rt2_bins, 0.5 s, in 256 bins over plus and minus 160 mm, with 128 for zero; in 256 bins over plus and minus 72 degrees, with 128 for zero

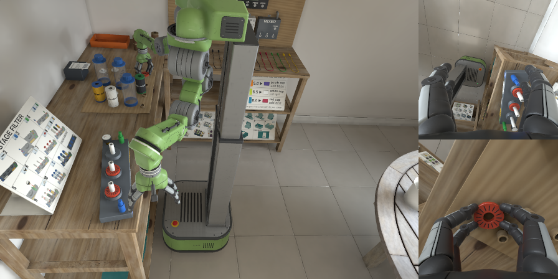R 386 -644 22, 0 0 -100, 75 66 0, 36, tips 19 -24 146, 18 28 146, -18 29 146, -18 -27 146. L 180 509 222, 0 0 -100, 98 20 0, 126, tips 18 74 147, 18 -74 147, -18 -74 147, -18 74 147. Base. Camera 76 1009 965, -8 -73 -68, -100 4 8

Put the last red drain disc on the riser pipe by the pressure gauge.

0 129 129 146 128 128 128 212 128 128 128 128 128 128 128 128 128 128 128 127 128 127 128 128 128 128 0 128 128 128 128 128 128 128 128 128 128 128 128 128 128 128
